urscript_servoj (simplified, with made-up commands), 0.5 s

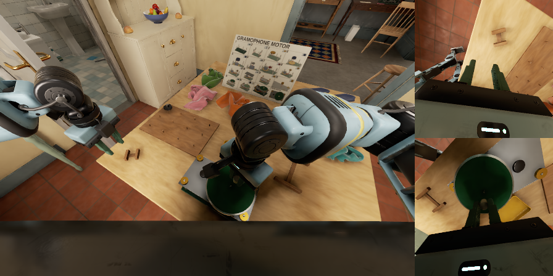R joints 104 28 -82 131 86 -99 -27, 325 -83 158, 1 -1 -100, 77 63 0, 18. L joints 117 64 -93 119 -89 89 -55, 431 304 167, 1 0 -100, 94 -34 1, 37. Torso joints 434. Base. Head 0 52. Camera 174 1 537, 62 0 -79, 0 -100 0
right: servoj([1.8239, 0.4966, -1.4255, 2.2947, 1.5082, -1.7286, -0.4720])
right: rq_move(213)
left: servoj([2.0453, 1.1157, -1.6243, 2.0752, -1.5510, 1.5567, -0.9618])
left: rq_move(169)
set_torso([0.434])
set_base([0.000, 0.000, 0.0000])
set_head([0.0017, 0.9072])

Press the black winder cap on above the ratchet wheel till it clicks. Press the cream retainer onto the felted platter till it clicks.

right: servoj([1.8246, 0.4543, -1.4342, 2.2901, 1.5004, -1.7219, -0.4559])
right: rq_move(254)
left: servoj([2.0459, 1.2061, -1.6088, 1.9947, -1.5511, 1.5776, -1.1319])
set_torso([0.433])
set_base([0.000, 0.000, -0.0001])
